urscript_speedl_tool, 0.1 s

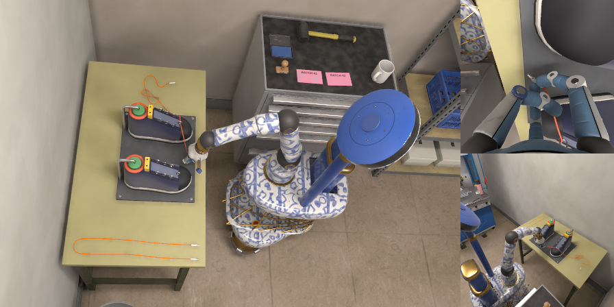R 148 1919 899, -19 98 10, -87 -21 44, 13, tips 0 28 101, 9 2 136, -6 -1 135. Base. Camera 1962, 15 89 44, 99 -17 0

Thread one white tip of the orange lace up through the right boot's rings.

speedl(in_tool([-0.027, 0.063, 0.087, 0.00, 0.00, 0.00]), a=5)
rq_move(239)
set_thumb([0.000, 0.000, 0.000])
set_index([0.000, 0.000, 0.000])
set_middle([0.000, 0.000, 0.000])
set_base([0.000, 0.000, 0.00])
